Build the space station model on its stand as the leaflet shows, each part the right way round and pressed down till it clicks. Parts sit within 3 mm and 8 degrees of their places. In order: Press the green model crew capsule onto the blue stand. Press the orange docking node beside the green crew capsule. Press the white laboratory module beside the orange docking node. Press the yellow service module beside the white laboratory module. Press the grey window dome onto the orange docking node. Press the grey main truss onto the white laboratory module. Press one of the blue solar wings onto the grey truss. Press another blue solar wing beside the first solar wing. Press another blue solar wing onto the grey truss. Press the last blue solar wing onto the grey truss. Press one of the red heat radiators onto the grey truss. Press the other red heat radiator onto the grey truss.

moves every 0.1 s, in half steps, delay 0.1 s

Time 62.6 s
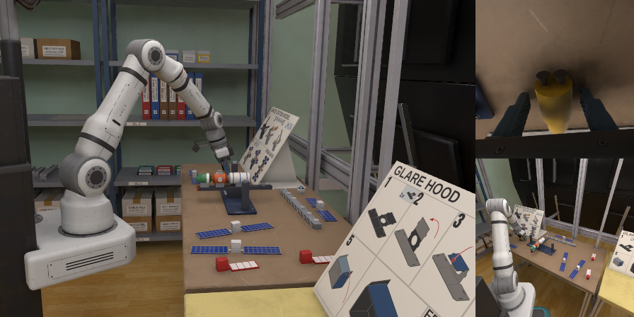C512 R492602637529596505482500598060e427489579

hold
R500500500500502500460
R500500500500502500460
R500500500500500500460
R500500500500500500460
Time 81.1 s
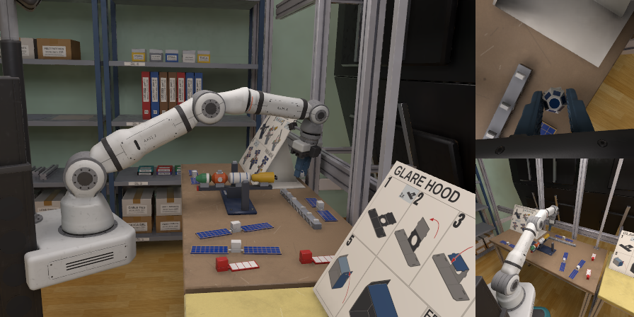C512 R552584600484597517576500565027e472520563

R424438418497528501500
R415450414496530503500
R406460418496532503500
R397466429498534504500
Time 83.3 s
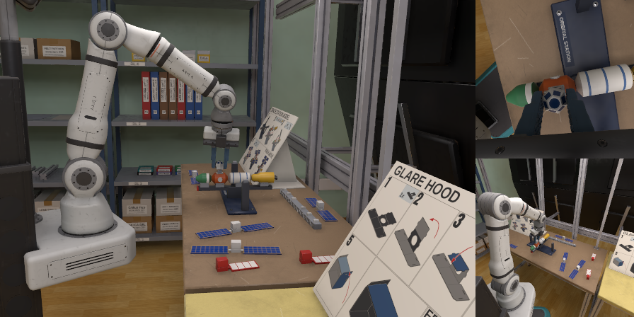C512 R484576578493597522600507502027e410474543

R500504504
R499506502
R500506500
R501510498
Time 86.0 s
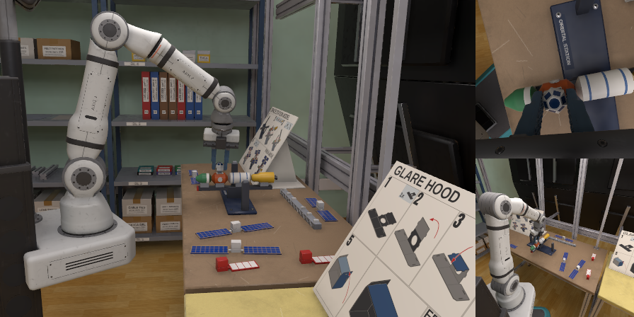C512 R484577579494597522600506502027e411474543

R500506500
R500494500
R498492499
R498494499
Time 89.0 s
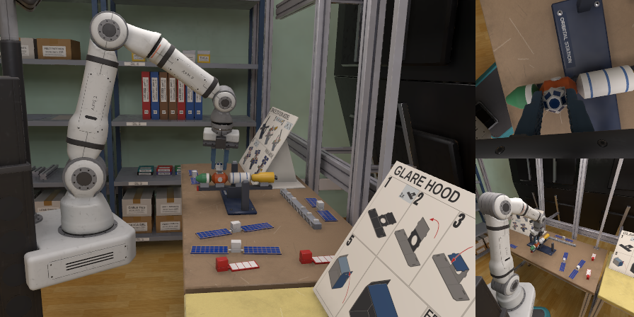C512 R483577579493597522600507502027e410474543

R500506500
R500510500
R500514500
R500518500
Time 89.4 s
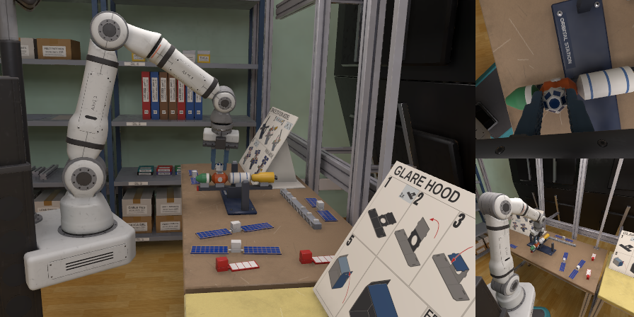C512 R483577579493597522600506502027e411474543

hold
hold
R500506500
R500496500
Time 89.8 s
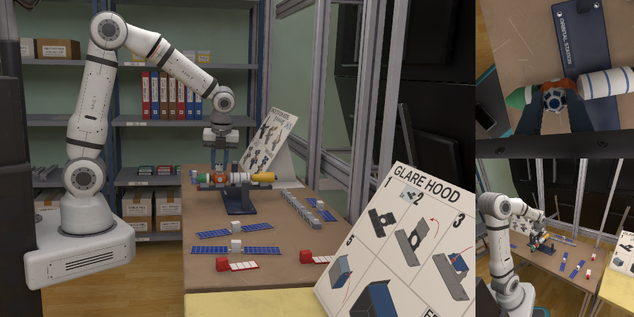C512 R483577579493597522600506502027e410474543

R500492500
hold
hold
hold
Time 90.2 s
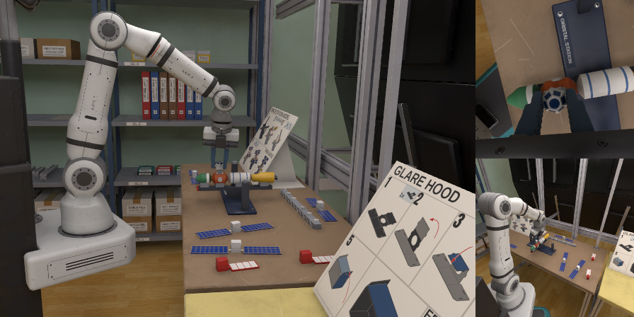C512 R483576579493597522600507502027e410474543

R504502497
R506502496
R504504500
R501504503
R498506504
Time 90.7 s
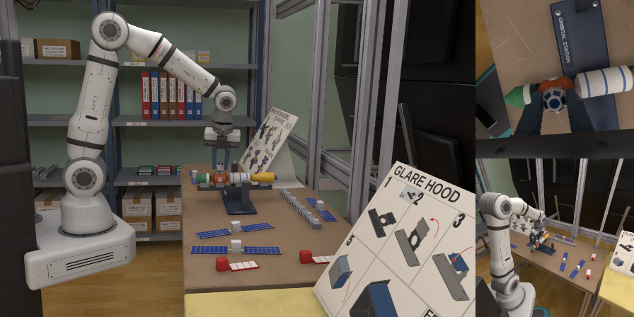C512 R484577579493597522600507502027e411474543

R499506502
R500506500
R500508500
R500512500
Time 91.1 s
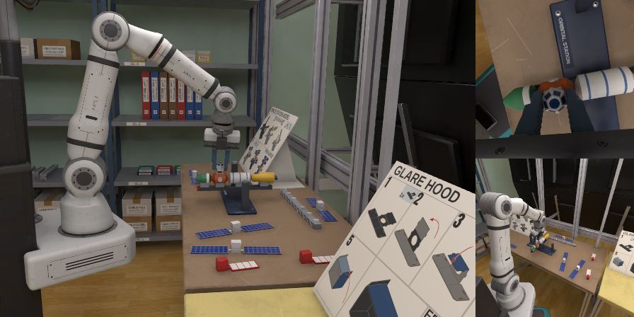C512 R484578579493597522600507502027e411474543

R500514500
hold
hold
R500518500
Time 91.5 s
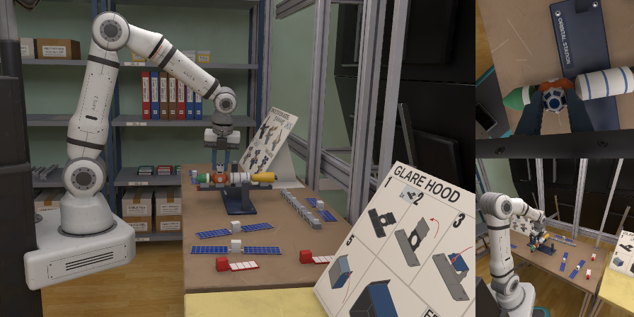C512 R484578579493597523600507502027e412474543

R500520500
hold
hold
R500510500
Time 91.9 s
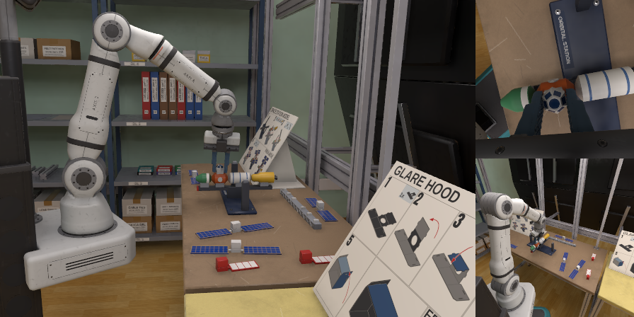C512 R484580579494597522600506502026e412475543

R500514500
R500520500
R500524500
R500526500
hold
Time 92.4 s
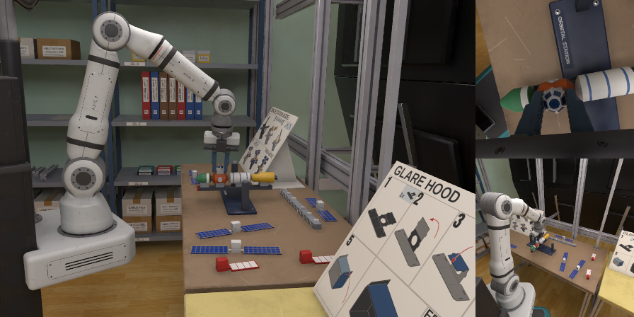C512 R484580579494597523600506502026e412474544

hold
R500516500
R500508500
R500502500
R500498500
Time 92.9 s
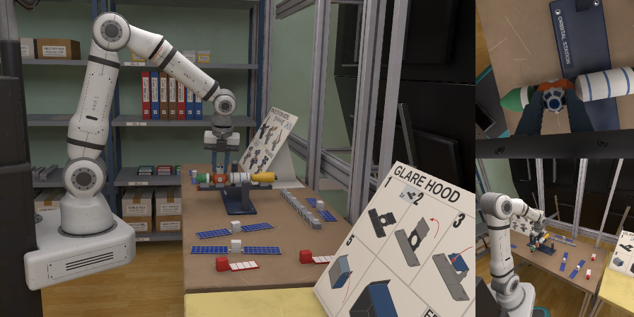C512 R484580579494597522600506502026e412475543

hold
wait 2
R500500500501502503516
hold
hold
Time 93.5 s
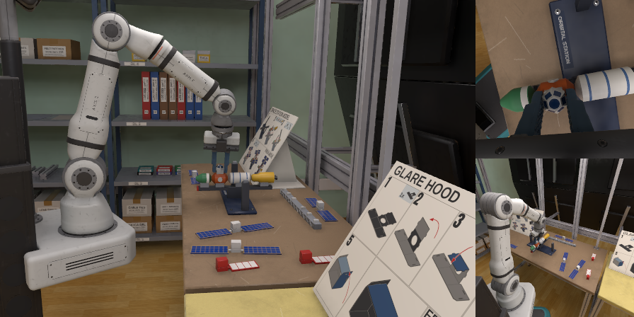C512 R484580579494597522600506502032e412474543

hold
hold
hold
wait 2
R502472496
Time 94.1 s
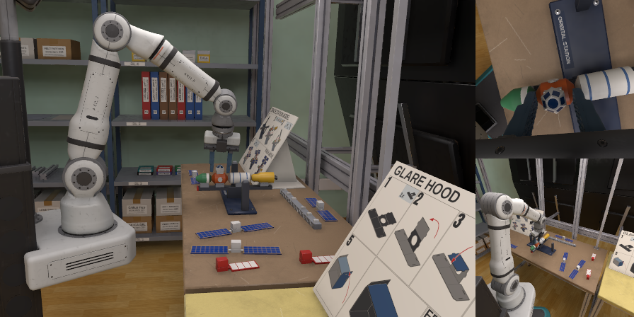C512 R484580579493597522600507502042e412475543

R509444491500500500504
R535432479501498498500
R569444469503496499500
R603472462504492500500
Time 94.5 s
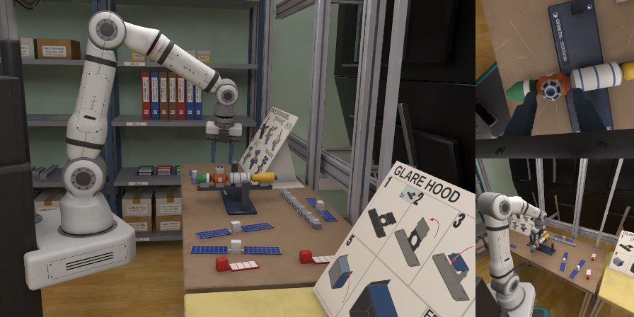C512 R489569576494597523600506503046e412475542

R620500459505490498500
R626524457506490496500
R623538458506490496500
R620554461506492496500
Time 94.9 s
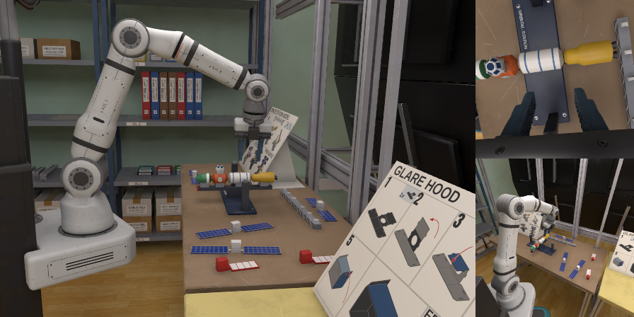C512 R514569567493596527599505510046e435482542

R616566463504492495500
R607570463504492495500
R599568466504492495500
R577556475504494495500
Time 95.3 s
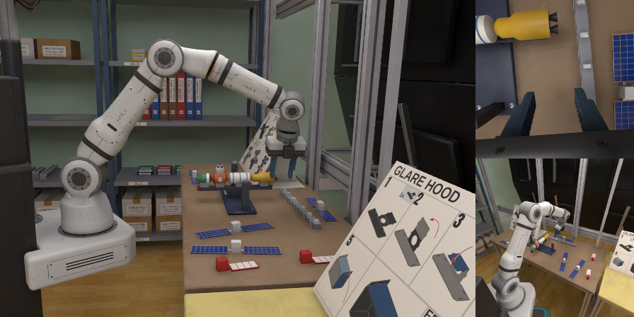C512 R538582559493595530599502516046e457497539

R553542484
R526520493502500496500
hold
R500500500
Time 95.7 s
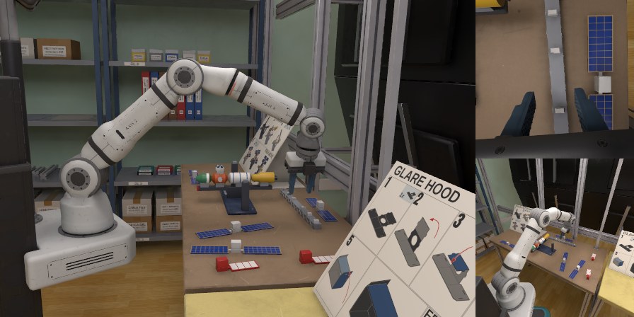C512 R547589556494595532598500518046e463503538

R500500500
R502504501
R500520509
R501538516501500503500
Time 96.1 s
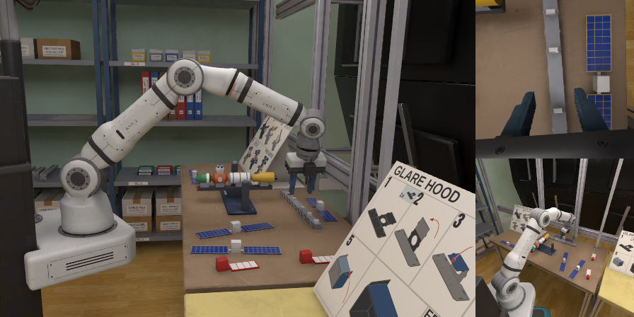C512 R547590556494595532598500518046e464503538

R499548520
R499548520
R496542518
R498534513
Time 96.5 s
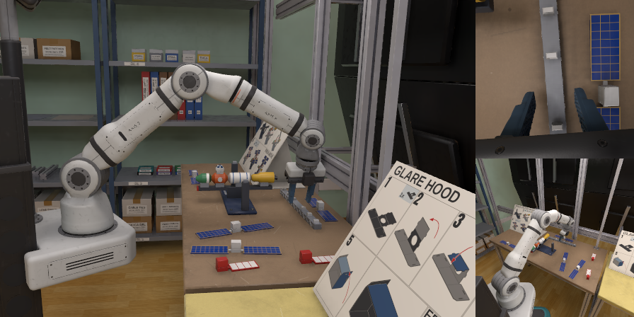C512 R547600560493594532598501518046e467507540

R499520506
hold
hold
hold
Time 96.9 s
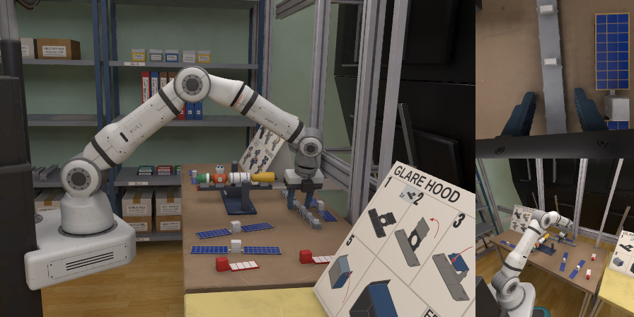C512 R547603562493594532598501518046e467508540

R500500500500500500460
R500500500500500500460
R500500500500500500460
R500500500500500500464
hold
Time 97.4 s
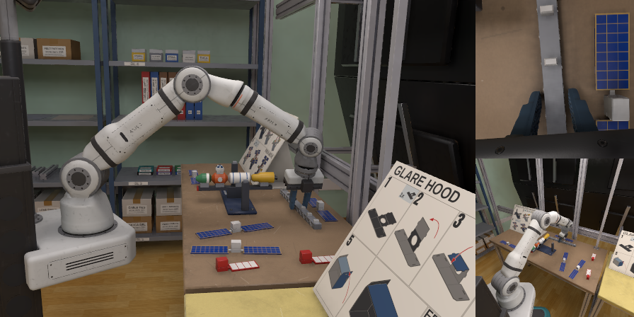C512 R547603562493594532598501518023e467508540

hold
hold
hold
R498474499
R498446499
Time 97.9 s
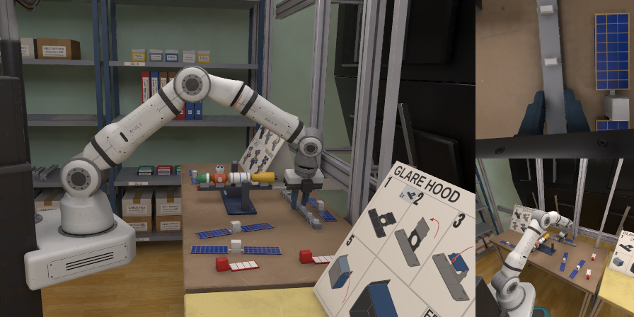C512 R547603562493594532598501518021e467507540

R500422500
R497412501
R488404505
R475402510
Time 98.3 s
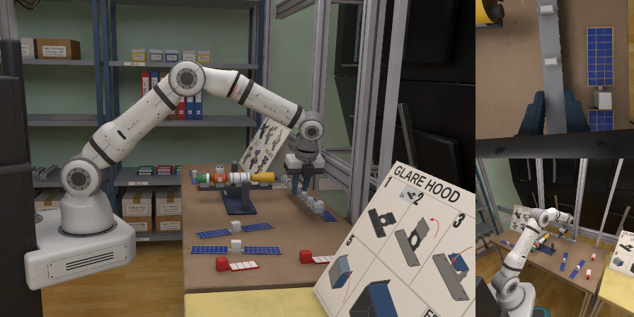C512 R547586562493594532598501518021e461501540

R452412521500502500500
R429424532
R406442541500502500500
R397462543500502500500
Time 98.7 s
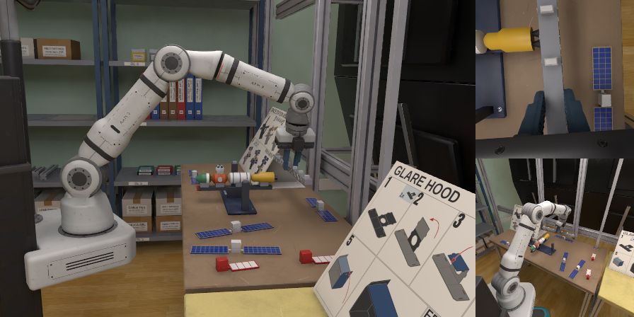C512 R535569567494595532599500517021e446489542

R390488546500502500500
R389506548500502500500
R397522545500502500500
R409530540500502500500
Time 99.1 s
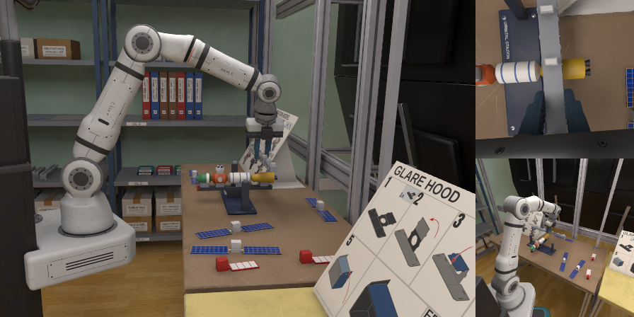C512 R512568577495595532599500515021e427479544

R438536526
R467536513
R489524504
hold
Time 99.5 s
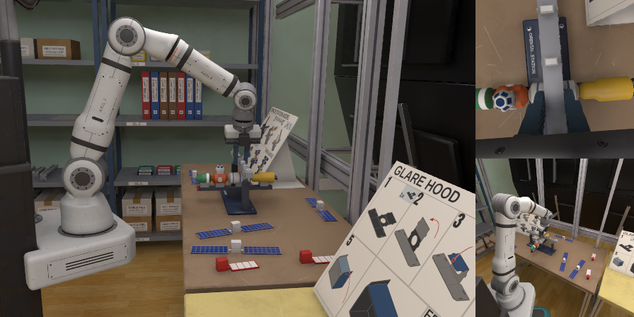C512 R500575582496595532599500514021e422478545

hold
hold
R501504498499500502500
R501508498
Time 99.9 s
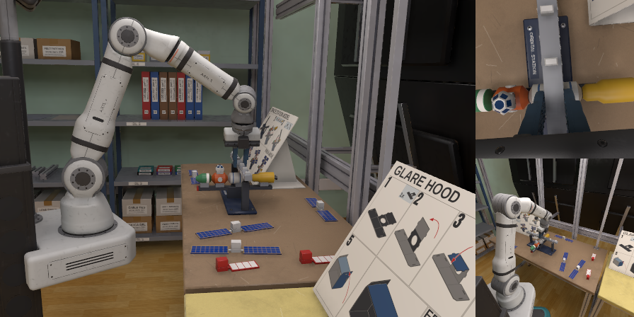C512 R500576581495595532599500514021e423478545

R500508500
R499506502
R498504504
R500504504
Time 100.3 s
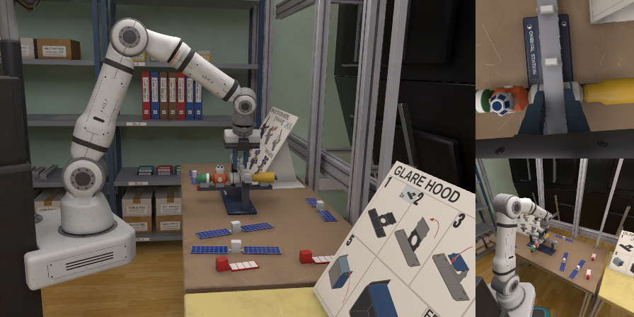C512 R500577582495595531599501514021e424478545

R500504500
R500508500
R500510500
R500508500
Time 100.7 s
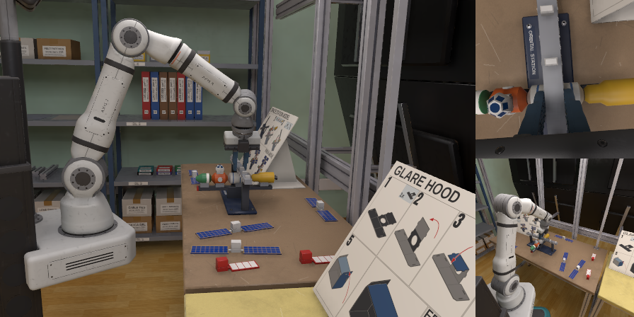C512 R500579582495595532599501514021e424478545

hold
R500506500500500500500
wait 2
R500512500
R500518500
R500522500
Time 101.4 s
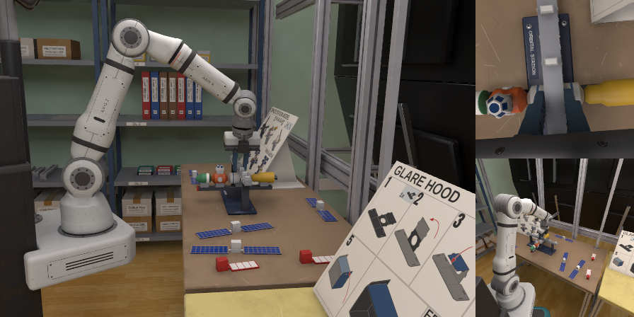C512 R500579582495595532599501514021e425478545

R500526500
R500528500
hold
R500520500
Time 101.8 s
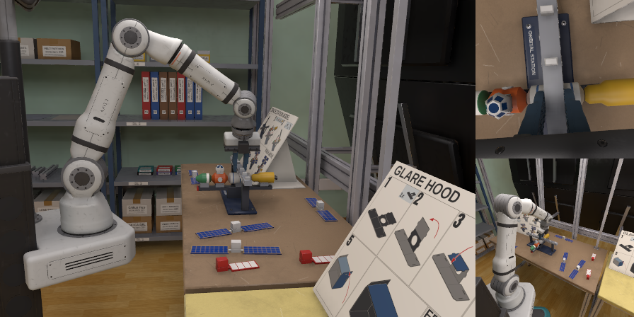C512 R500579582495594533599501514021e425478545

R500512500
R500504500
R500498500
R500494500
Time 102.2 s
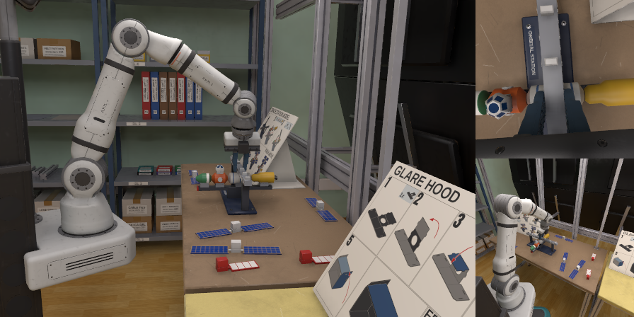C512 R500579582495594533599501514021e424478545

hold
hold
R500496500
R500500500497500501517
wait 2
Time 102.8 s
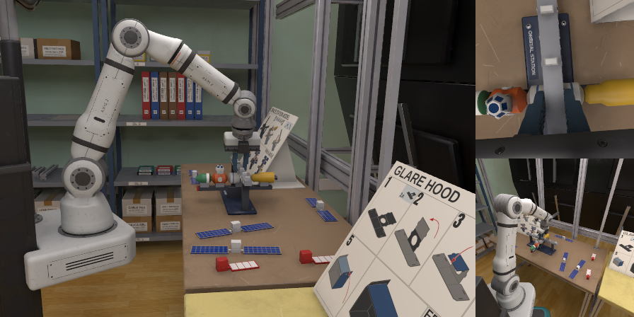C512 R500579582495595532599501514030e425478545

hold
hold
hold
R499474497
R495450502500500500504
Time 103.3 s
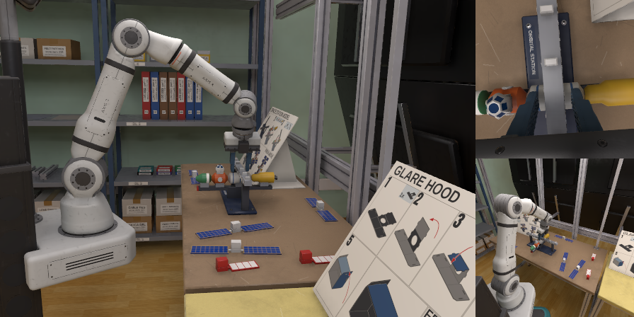C512 R500579582494595531599501514038e424478545

R474450534
R451468572
R436486598502498501500
R431498604503498499500
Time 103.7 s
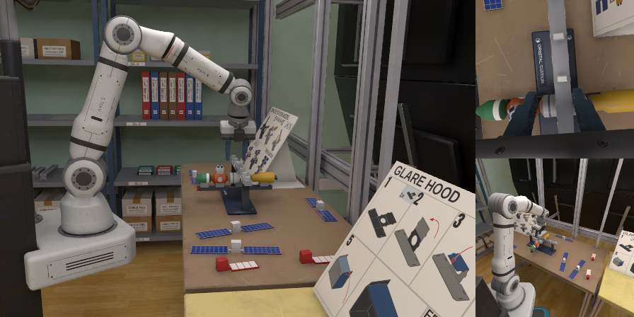C512 R494570591495595531599501514042e416476547

R431510609
R431518609
R432528607502498501500
R433538605
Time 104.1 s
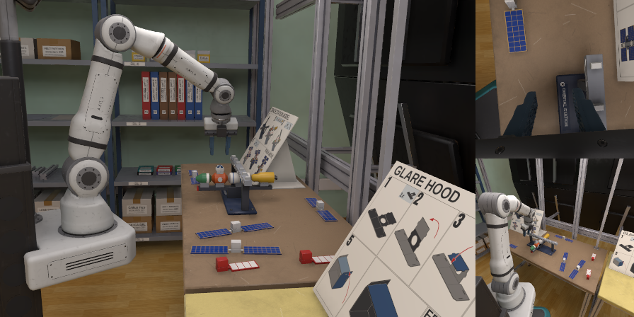C512 R479572614495595531599500515042e412475552

R434548603503498499500
R435554600
R439554593
R444552586502498501500
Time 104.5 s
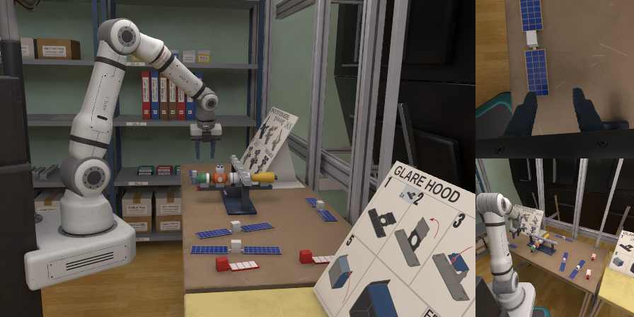C512 R465582635495595532599500516042e413478562

R458542568
R471530546
R486514524
hold
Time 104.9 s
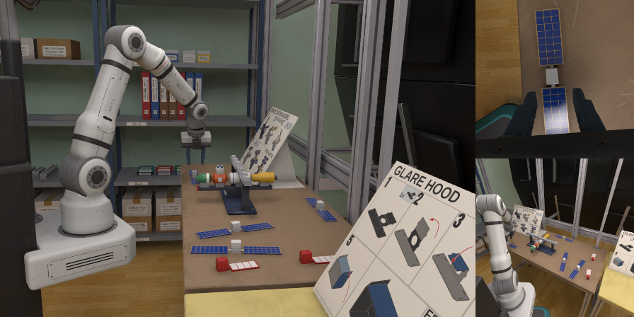C512 R457590647494595532599500517042e415480569

R500500500
hold
R499502502
R500518509
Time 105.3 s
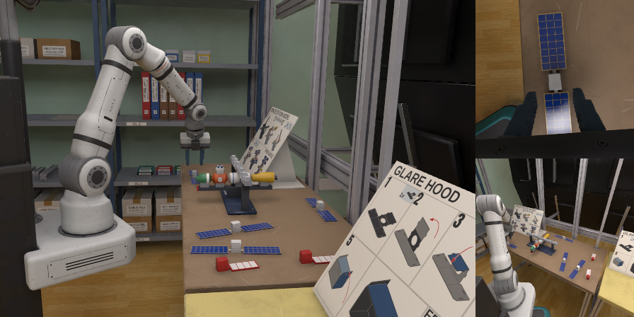C512 R457590648494595532599500517042e415480569

R499534515
R497544519
R496544518
R497540514
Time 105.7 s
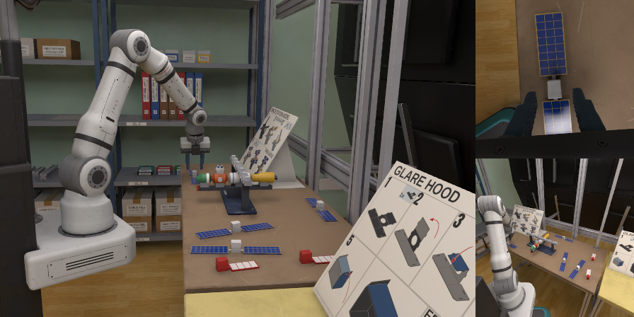C512 R457598651494595532599500517042e418484575

R499532511
R499516506
hold
hold
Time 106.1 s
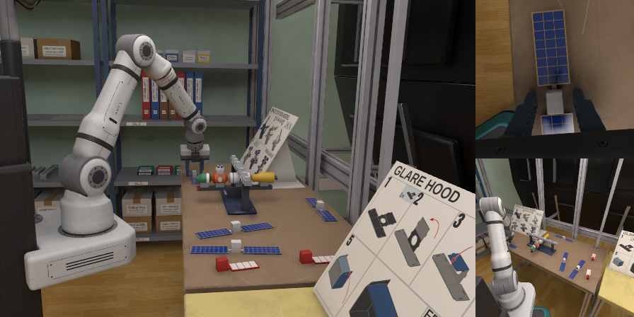C512 R456603653494595532599500517042e420485578

hold
R500500500500500500460
R500500500500500500460
R500500500500500500461
hold
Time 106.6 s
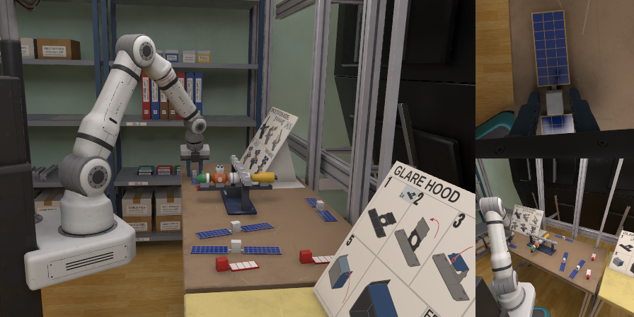C512 R456603653494595532599500517025e420485578

hold
hold
hold
hold
R501472498
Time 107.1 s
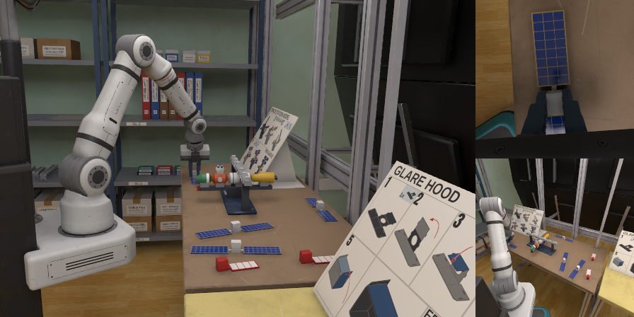C512 R456603653494595532599500517017e420485578

R504442495499506502500
R520424483496524503500
R536422468492542503500
R546428460490554502500
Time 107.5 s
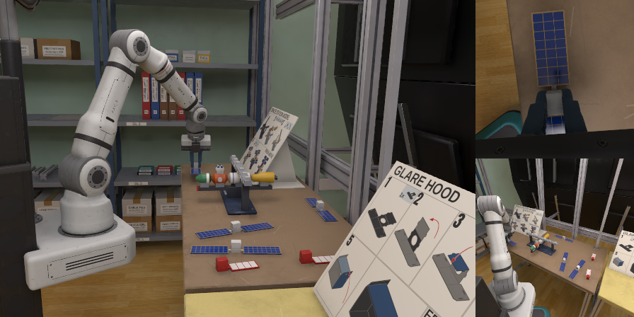C512 R460589649498595530600502501017e415481571

R552434457490560502500
R553442455490562502500
R553446455493562501500
R552454457495562497500
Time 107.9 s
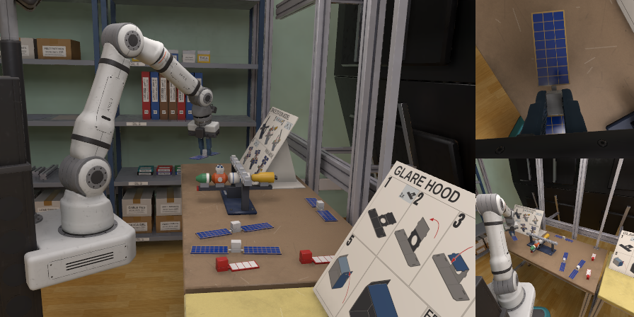C512 R471576640509597522590502457017e413478564

R555462456497562496500
R553470455500562496500
R553476455500562496500
R552482457501562494500
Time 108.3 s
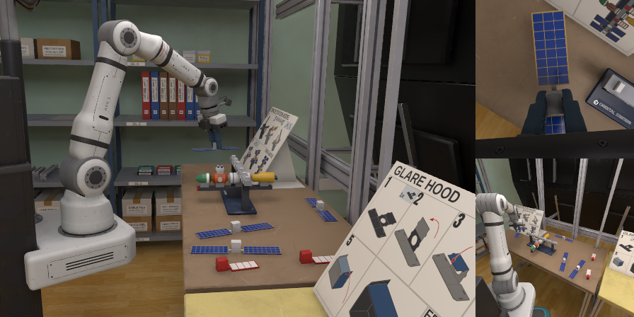C512 R483570631520597514562499422017e412477560

R552486457504562493500
R550490458504560491500
R546494460505554489500
R534510472504538491500
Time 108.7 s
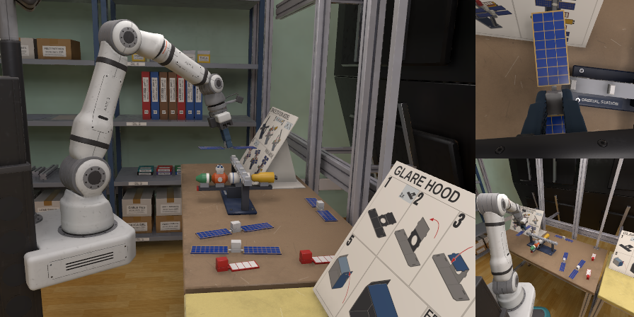C512 R493568622530595506524499403017e413477559

R517522484504522495500
R505518494501510498500
R503506499
hold
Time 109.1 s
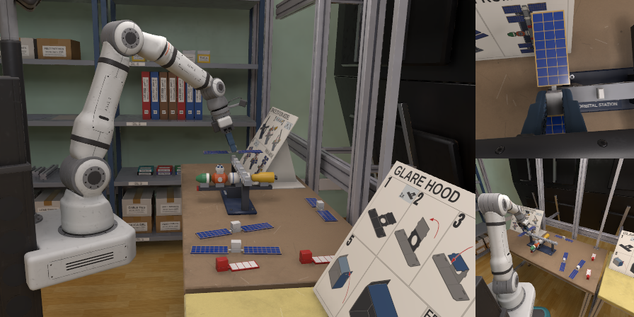C512 R496571620533594504514499401017e415478560

hold
R501504494502500501500
R503510490501500503500
R504510493
R503508499
